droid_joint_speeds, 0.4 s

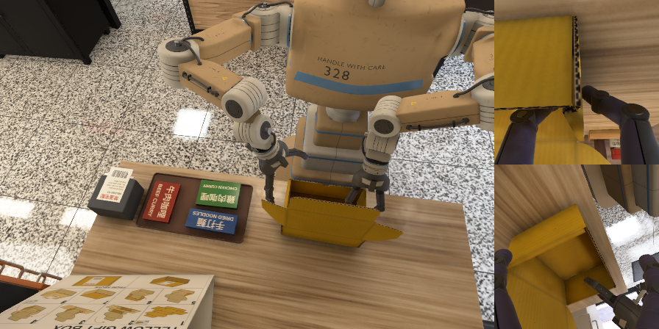R joints 110 38 -96 106 -70 21 14, 399 -163 127, -1 36 -93, -86 47 19, 126, tips 0 -81 142, 0 80 143. L joints 109 -6 -115 105 -70 -24 108, 444 47 43, 56 -3 -83, 5 100 0, 6, tips 0 13 145, 0 -10 145. Torso joints 385. Base. Camera 792 -144 882, -48 -16 -86, -18 98 -8

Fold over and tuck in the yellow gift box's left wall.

[0.33, 0.57, -0.44, 0.01, -0.03, -0.01, -0.06, 0.00, 0.000, 0.000, 0.000, 0.000, 0.000, 0.000, -0.03, -0.18, 0.02, -0.25, 0.01, 0.07, -0.06, 0.96, 0.000, 0.015, 0.005, 0.000, -0.016, 0.005, -0.003, 0.000, 0.000, 0.000]
